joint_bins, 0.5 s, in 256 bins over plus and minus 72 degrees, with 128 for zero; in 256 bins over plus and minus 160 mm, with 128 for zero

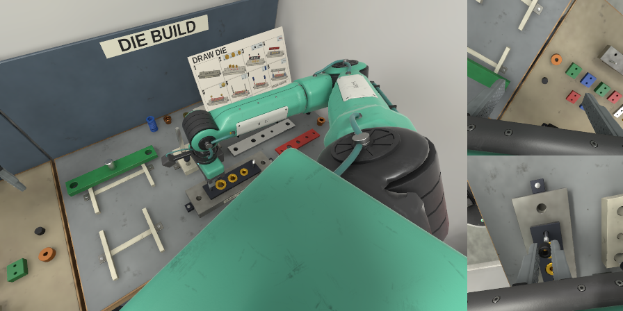R joints 51 62 -74 131 -115 88 -9, 396 -262 104, -1 0 -100, 97 -25 -1, 17. L joints 79 34 -75 98 -98 100 -109, 600 141 253, 0 0 -100, -15 99 0, 110. Torso joints 752. Base. Head -47 53. Camera 106 -55 685, 41 -44 -80, -73 -69 0

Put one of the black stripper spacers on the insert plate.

127 128 127 128 125 127 128 0 128 128 128 128 128 128 128 255 128 128 128 128 128 128
